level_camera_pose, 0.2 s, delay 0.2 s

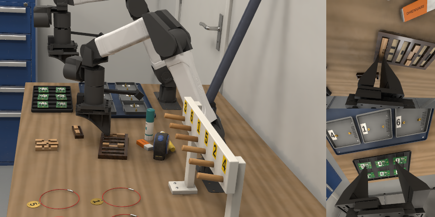R -266 523 1829, 3 100 -2, 23 -3 -97, 75. L -119 618 1502, 1 100 0, 4 0 -100, 11. Camera 1442, 2 33 94, 100 -7 0
R433631707503600498523497403075 L470654626501600500504500400011

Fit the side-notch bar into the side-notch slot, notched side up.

R434631707 L470652626501600499504499400007
